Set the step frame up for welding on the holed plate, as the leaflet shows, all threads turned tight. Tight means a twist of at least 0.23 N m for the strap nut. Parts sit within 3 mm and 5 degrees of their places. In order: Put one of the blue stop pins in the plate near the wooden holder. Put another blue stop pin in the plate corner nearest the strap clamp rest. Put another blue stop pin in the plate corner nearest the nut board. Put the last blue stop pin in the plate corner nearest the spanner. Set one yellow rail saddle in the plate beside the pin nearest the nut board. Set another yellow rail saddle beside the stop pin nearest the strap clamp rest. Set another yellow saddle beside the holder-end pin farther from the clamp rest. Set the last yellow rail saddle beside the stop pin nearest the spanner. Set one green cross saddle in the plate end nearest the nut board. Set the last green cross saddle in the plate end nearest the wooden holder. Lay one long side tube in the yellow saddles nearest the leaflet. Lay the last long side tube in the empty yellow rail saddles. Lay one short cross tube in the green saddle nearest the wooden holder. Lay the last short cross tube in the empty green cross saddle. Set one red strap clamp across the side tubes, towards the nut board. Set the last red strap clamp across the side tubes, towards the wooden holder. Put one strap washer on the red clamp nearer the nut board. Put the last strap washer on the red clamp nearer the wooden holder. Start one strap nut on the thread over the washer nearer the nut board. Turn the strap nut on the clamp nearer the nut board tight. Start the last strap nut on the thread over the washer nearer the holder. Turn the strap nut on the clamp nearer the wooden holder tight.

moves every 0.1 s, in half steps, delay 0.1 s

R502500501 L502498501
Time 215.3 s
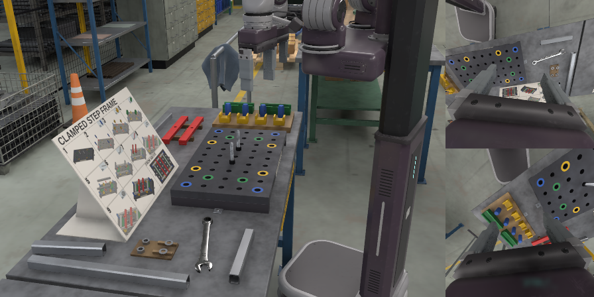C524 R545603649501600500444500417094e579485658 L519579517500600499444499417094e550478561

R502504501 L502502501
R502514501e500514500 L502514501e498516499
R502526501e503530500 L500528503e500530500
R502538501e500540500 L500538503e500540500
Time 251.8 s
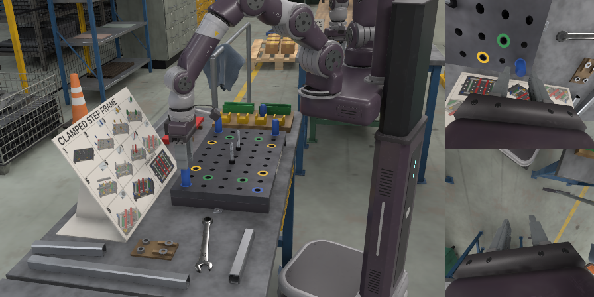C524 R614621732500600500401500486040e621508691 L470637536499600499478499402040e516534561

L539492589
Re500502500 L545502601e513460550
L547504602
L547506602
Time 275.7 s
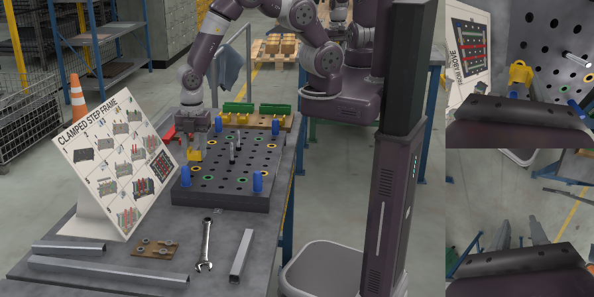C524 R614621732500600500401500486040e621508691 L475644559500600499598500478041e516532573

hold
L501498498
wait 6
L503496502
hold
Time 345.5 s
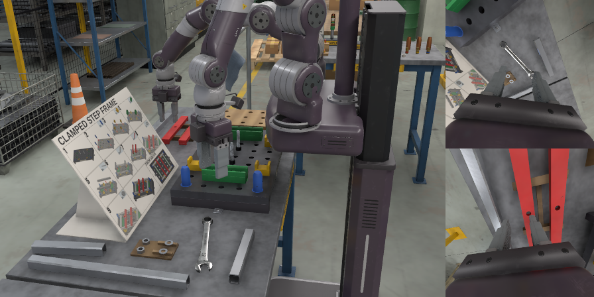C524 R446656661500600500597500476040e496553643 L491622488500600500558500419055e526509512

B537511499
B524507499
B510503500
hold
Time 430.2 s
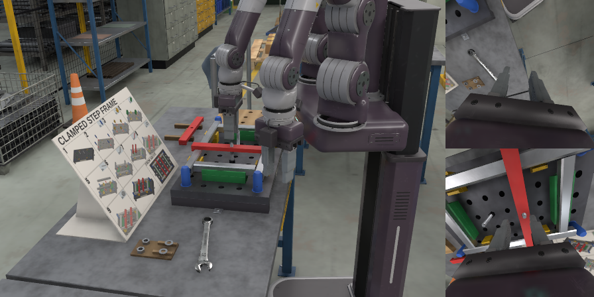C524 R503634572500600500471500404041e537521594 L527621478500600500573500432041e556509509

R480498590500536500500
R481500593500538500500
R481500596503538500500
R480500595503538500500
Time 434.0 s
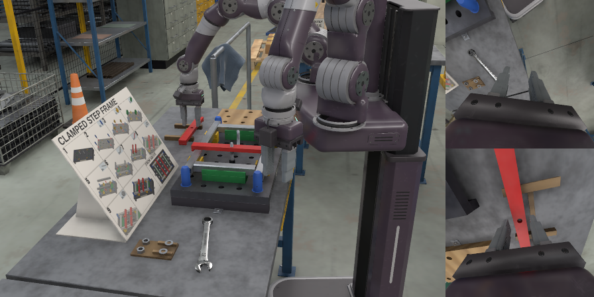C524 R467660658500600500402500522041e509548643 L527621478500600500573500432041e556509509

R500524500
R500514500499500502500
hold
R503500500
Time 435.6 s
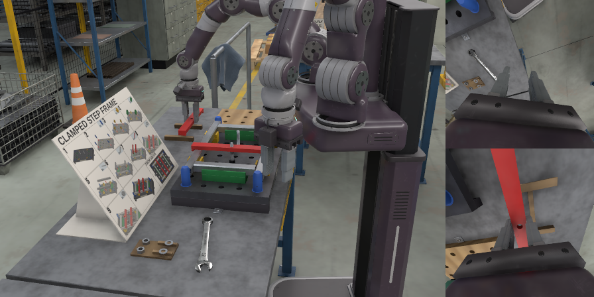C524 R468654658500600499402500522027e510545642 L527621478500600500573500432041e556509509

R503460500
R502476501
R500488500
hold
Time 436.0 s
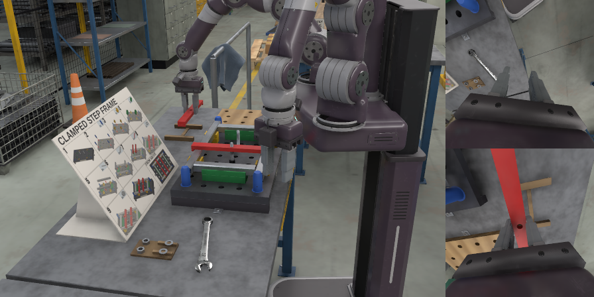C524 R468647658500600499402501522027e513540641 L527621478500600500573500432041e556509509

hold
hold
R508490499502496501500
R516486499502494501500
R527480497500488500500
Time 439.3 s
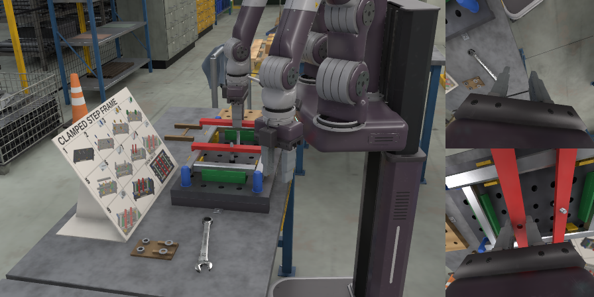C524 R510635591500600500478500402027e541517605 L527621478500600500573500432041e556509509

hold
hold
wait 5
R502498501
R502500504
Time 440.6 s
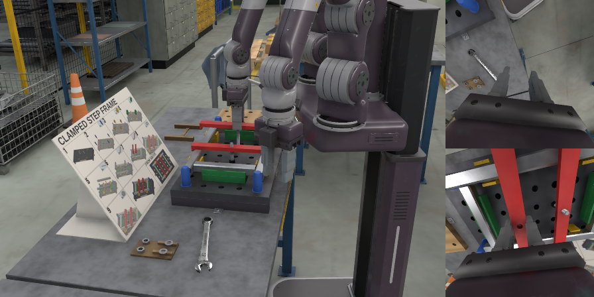C524 R510637591500600500478500402027e540518605 L527621478500600500573500432041e556509509

R500506503
R502504501
R502504501
R502506501
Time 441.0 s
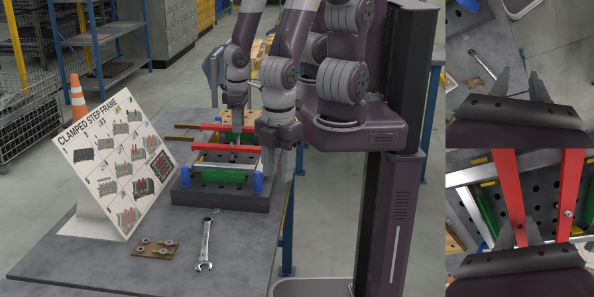C524 R510639592500600500478500402027e538519604 L527621478500600500573500432041e556509509

R502506501
R502504501
R503504502
R503506502
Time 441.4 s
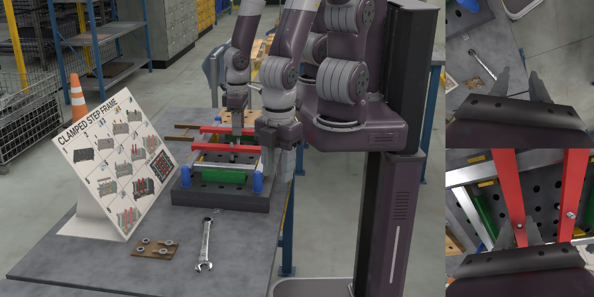C524 R510641591500600500478500402027e537521603 L527621478500600500573500432041e556509509

R502506501
R502504501
R503504500
R503504500
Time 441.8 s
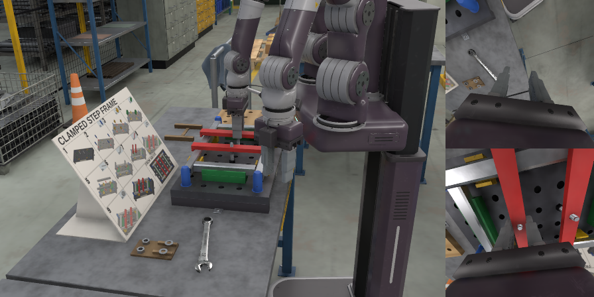C524 R510643592500600500478500402027e535522603 L527621478500600500573500432041e556509509

R502502501
hold
hold
R502496501500500500500
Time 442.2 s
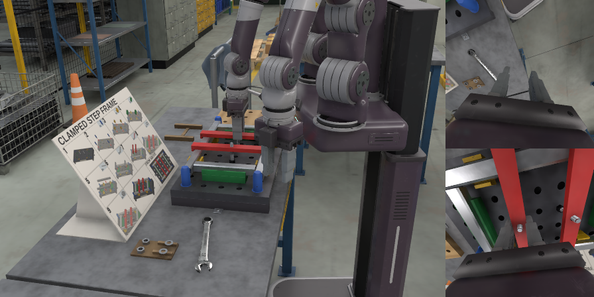C524 R510645591501600500478500403027e534523602 L527621478500600500573500432041e556509509

hold
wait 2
R502496501500500500514 L494502501500502500500
R502498501 L487506500500506500500
R502492501 L476512499500512500500
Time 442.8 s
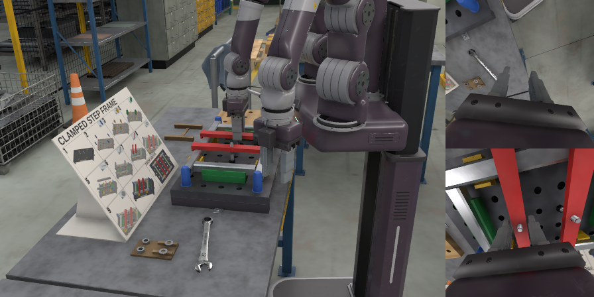C524 R510644591501600500478500403041e534523602 L526622478500600500572500431041e555509508

R500480503500498503500 L462520497500518500496
R502460504 L446528495499526502500
R504444511500502500500 L435534494499530502500
R512450541498510499500 L426538492500534503500
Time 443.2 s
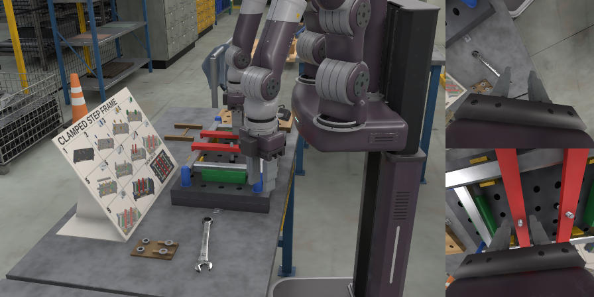C524 R510640592499600500479500402041e538520604 L518626477501600500563500422037e548513504

R521466575500518497500 L423540493500536503496
R527476597501524498500 L420542493499538502500
R530480607503524500500e530476547 L420540493499538502500
R532482608503526500500e525476546 L419540492500536503500e466522489
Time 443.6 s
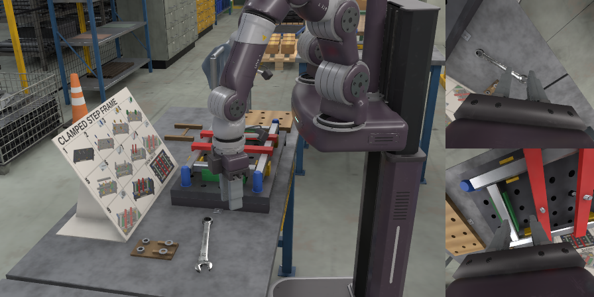C524 R514631608500600499465499406041e547513613 L499637475501600500537500407033e533522498

R532482608503526500500 L417542491499536504496
R533484609501526498500e523484539 L417544491499538502500e471534496
R533482609501526498500 L419542492499538502500
R533482609503526500500 L422542492499536502500
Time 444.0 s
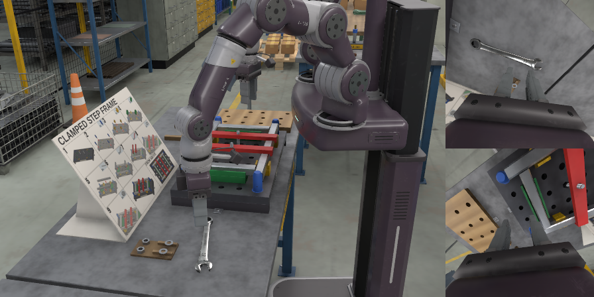C524 R521627630499600498448498415041e553509623 L481646473500600500509500400029e521534495

R533482609504526498500 L424540491499534502496
R533482607504524498500 L436532492500530503500
R532484601504524498500 L448524496500524503500
R529486589504520498500 L464516495499516504500
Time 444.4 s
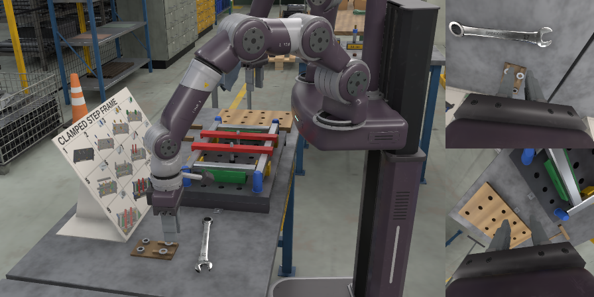C524 R527623653499600499433498426041e557507630 L466654471501600500486500401025e510547494

R525490571502516497500 L477510498498512503500
R517492550501512498500 L487504498
R512494534503508500500 L493502500500502500500
R507496520503506500500
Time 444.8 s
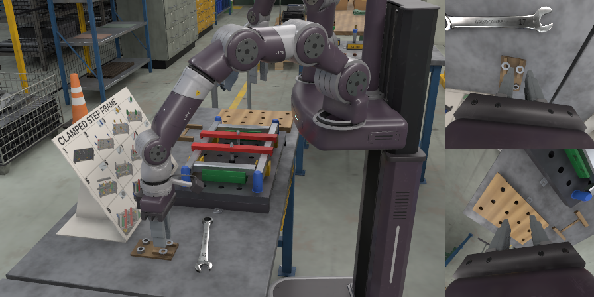C524 R531621666499600499425499434041e558508636 L461656471500600499478499402025e507553494

R504498511
L503498500
hold
hold
hold
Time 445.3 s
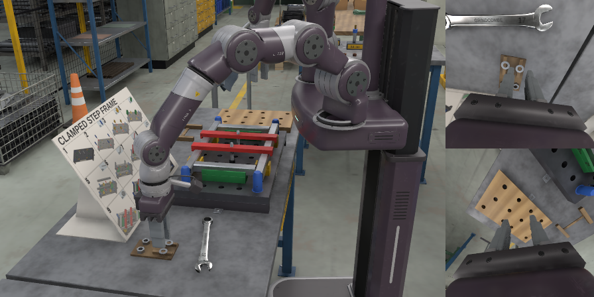C524 R531621668500600500424500435041e558508636 L460657471500600500478500402025e507553493

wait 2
L503504500
L503512500
L503522500
L502528501
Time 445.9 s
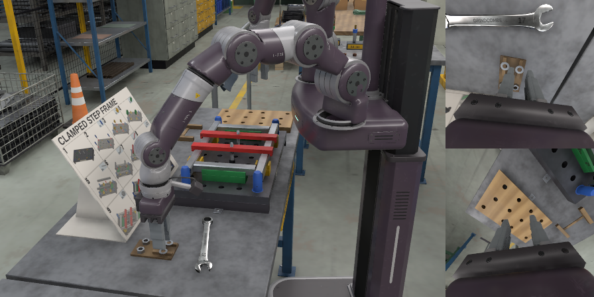C524 R531621668500600500424500435041e558508636 L460658471500600500478500402025e506554493

L502522501
L502514501
L503506500
hold
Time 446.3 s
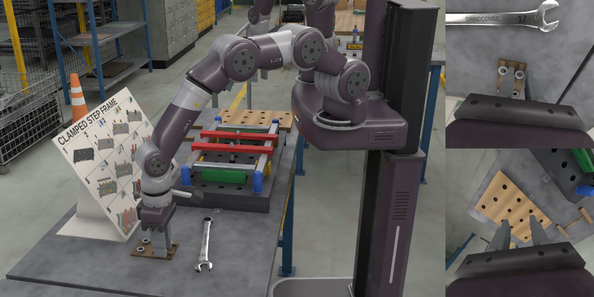C524 R531621668500600500424500435041e558508636 L460663471500600500478500402025e505558493

hold
L502498501499500502491
hold
hold
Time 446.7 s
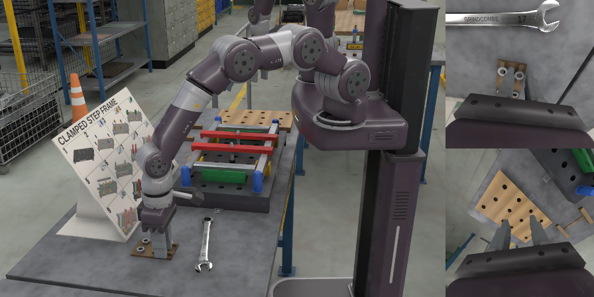C524 R531621668500600500424500435041e558508636 L461664471500600499478499402019e506558493

hold
L500496500500500500490
L500492500500500500490
L502484501500500500491
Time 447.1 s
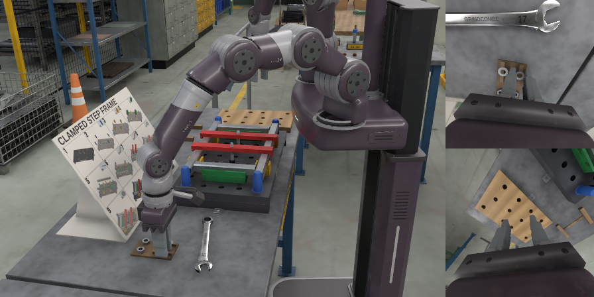C524 R531621668500600500424500435041e558508636 L461664471499600499478499402019e506558493

L503472500
L503460500
L502456501
L502458501
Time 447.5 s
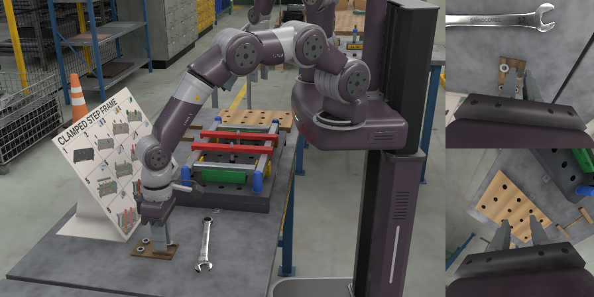C524 R531621668500600500424500435041e558508636 L461658471499600499478499402019e507554493

L500468500
L502480501
L502490501
hold
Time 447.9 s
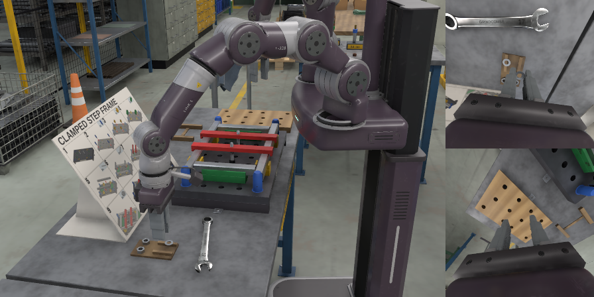C524 R531621668500600500424500435041e558508636 L461651471499600499478499402019e508549494

hold
L507496508500502500500
L512494521500504500500
L519488539500506500500
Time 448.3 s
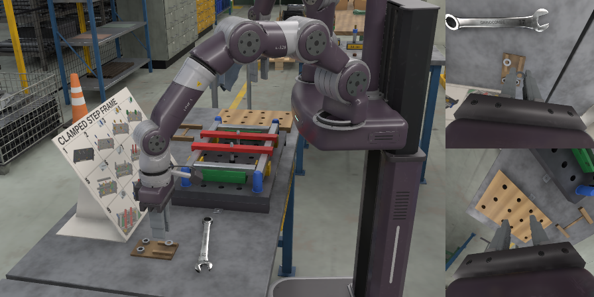C524 R531621668500600500424500435041e558508636 L461651471500600499478499403019e508549495

L527484557500508500500
L534480578500512500500
L542478591501514498500
L546476599503516500500
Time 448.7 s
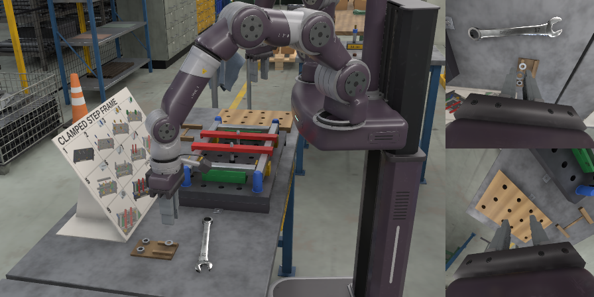C524 R531621668500600500424500435041e558508636 L466648484499600499472498404019e511541502

L547474602503516500500
R503498500 L547474602501516498500
L547476602501516498500
L547476602502516497500
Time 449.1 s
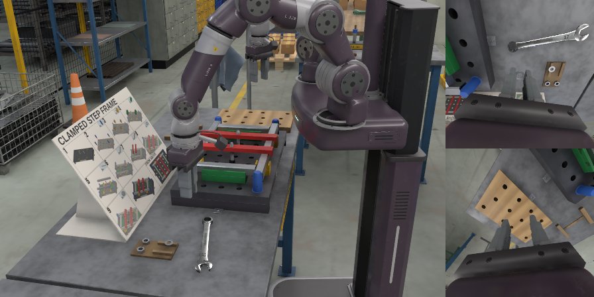C524 R531621668500600500424500435041e558508636 L476643505499600499460498408019e517531514

L547476602502516497500
L547476602503516500500
L547476602503518500500
L547476602501518498500
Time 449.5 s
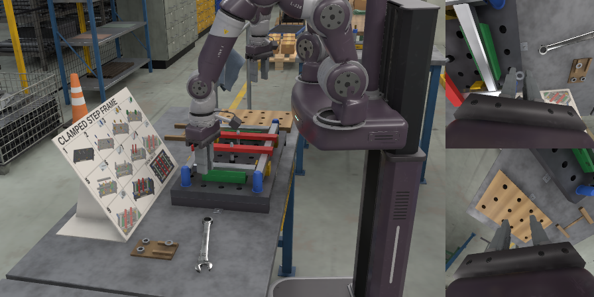C524 R531621668500600500424500435041e558508636 L485638528499600499450499414019e525524527

L547476602501516498500
L545476603503516500500
L543476599504514498500
L538482586502514497500
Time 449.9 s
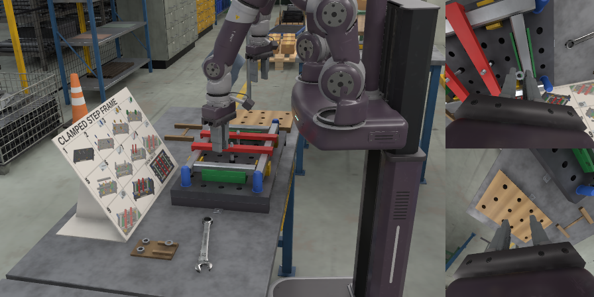C524 R531621668500600500424500435041e558508636 L494634547499600499440498420019e533519538

L532488574501512498500
L521506548503508500500
L511520523
L504518508
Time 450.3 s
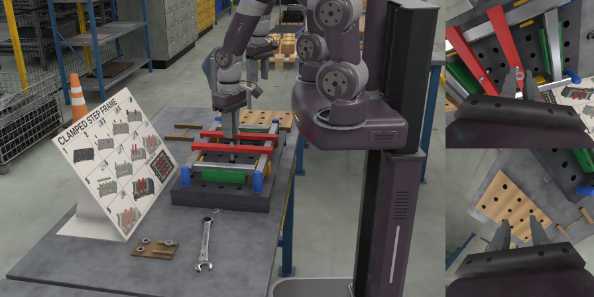C524 R531621668500600500424500435041e558508636 L502632566499600499433499426019e537518545

L502510501
hold
hold
hold
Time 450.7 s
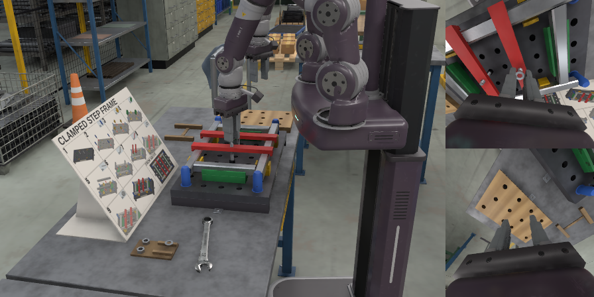C524 R531621668500600500424500435041e558508636 L503635567500600500432500426019e536520547

hold
hold
L500500497
hold
L502498497
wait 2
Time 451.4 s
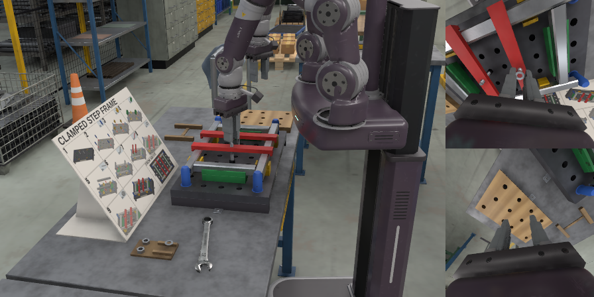C524 R531621668500600500424500435041e558508636 L503635567500600500432500426019e536520546

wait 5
L501500498
L501504498
L500506497
L500508497
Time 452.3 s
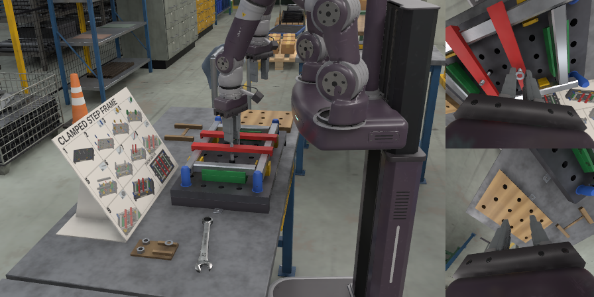C524 R531621668500600500424500435041e558508636 L503635567500600500432500426019e535520547

L501508498
L501508498
L501510498
L501510498
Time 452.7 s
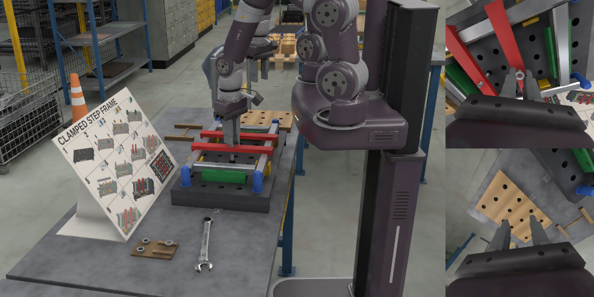C524 R531621668500600500424500435041e558508636 L503637567500600500432500426019e534521547

L501508498
L501508498
L501508498
L501506498
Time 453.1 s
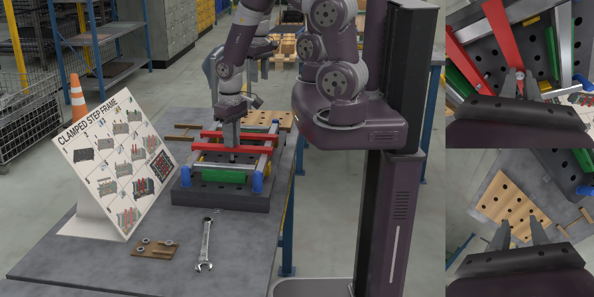C524 R531621668500600500424500435041e558508636 L502639567500600500432500426019e533523548

L501504498
hold
L501502498500500500500
hold
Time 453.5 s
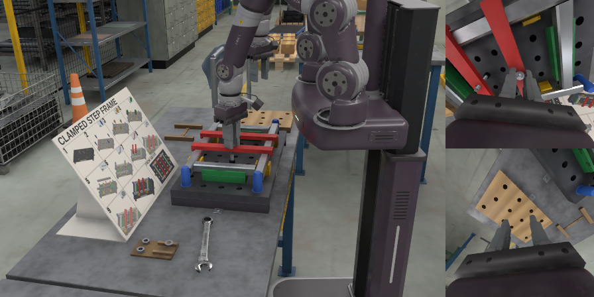C524 R531621668500600500424500435041e558508636 L502640567499600500432500426019e533523548

hold
L501500498
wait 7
L501498498500500500510
hold
hold
L501500498
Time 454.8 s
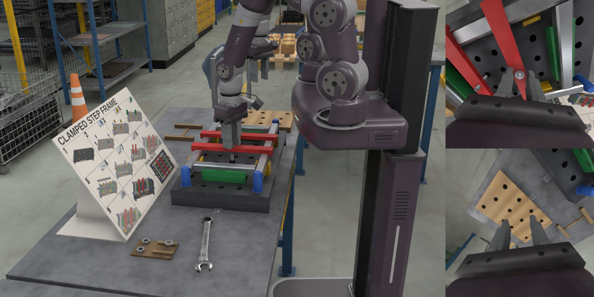C524 R531621668500600500424500435041e558508636 L502640567499600500432500426029e533523548

L501498498
L501490498
L501478496
L497464488500498500500
L489460472500496500500
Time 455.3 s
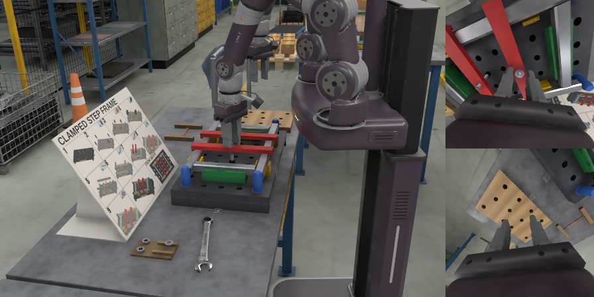C524 R531621668500600500424500435041e558508636 L502638567499600500432500426029e534522547

L475482439500490500500
L463508413500486500500
L457522401500482500500
L455524397499482502500
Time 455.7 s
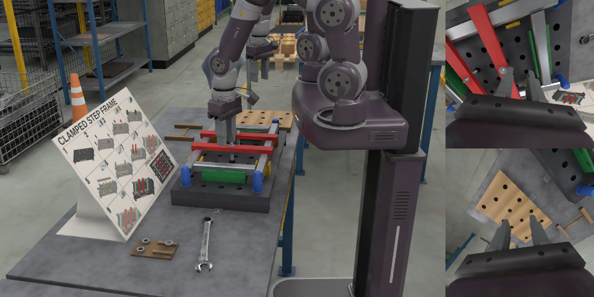C524 R531621668500600500424500435041e558508636 L497634555499600501438500422029e533520540

L456522395497482500500
L456522398497484500500
L456522398499484502500
L456524398499482502500
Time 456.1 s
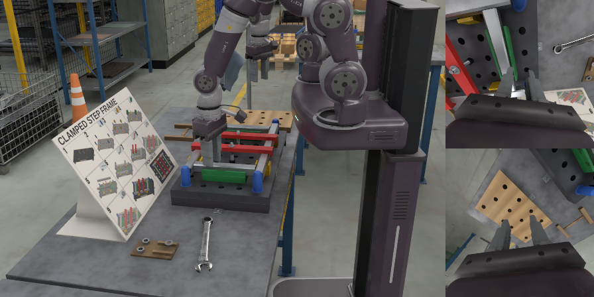C524 R531621668500600500424500435041e558508636 L487639533500600501448501414029e525524529

L456524398497482500500
L456522398497482500500
L455522397498482503500
L456524398498484503500
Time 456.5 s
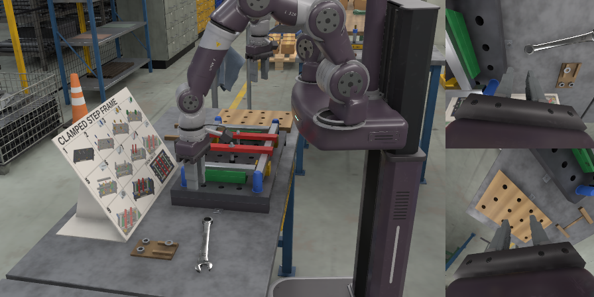C524 R531621668500600500424500435041e558508636 L477644511500600501460501408029e517531516

L456524398497484500500
L457522401497484500500
L463522413499486502500
L471524431499488502500
